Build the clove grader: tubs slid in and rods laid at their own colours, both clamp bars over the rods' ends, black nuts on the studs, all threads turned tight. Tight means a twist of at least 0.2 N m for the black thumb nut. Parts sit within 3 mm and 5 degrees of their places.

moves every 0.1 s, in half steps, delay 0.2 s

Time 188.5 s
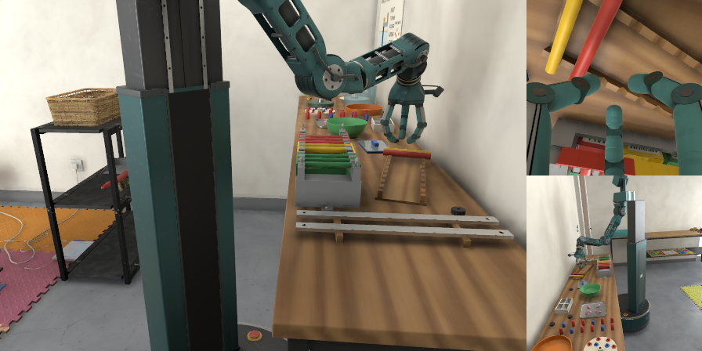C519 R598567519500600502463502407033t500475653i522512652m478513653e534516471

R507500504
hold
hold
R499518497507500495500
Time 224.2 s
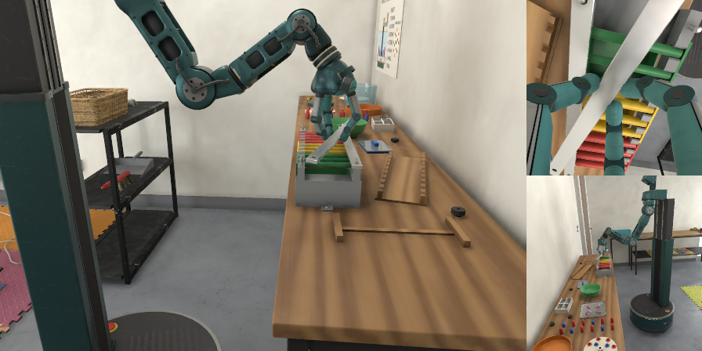C519 R535554475504600498406504535021t500475654i514508650m487508649e458530482

R449502579500474496500
R461506561500480498500
R479516538500488500500
R490524516
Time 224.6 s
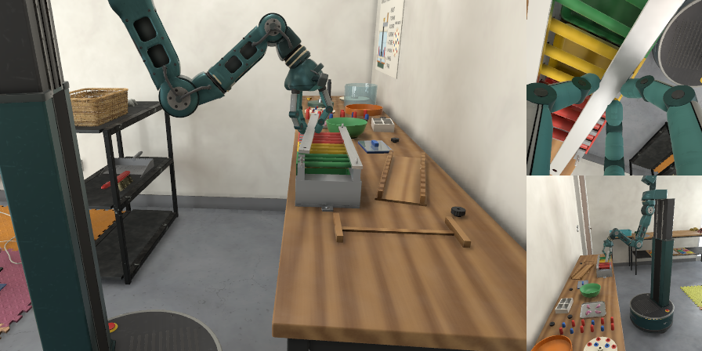C519 R524554493508600498401508515021t500475653i514508650m487508649e447534486

R498518504502498500500
hold
hold
hold
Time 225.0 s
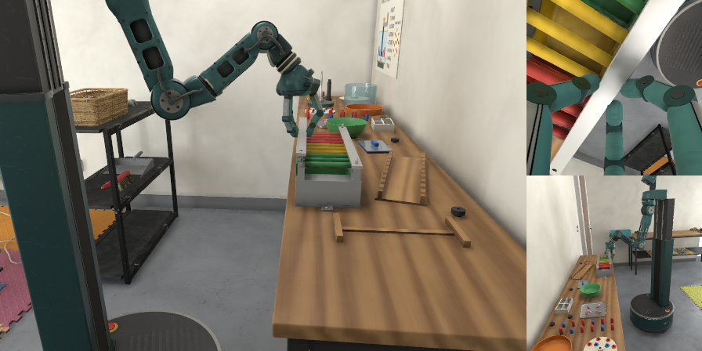C519 R522558497508600499401508510021t500475654i514508650m487508649e444535486

R500500500
R500504498500500502500
R500508496498500502500
R500508498498500502500
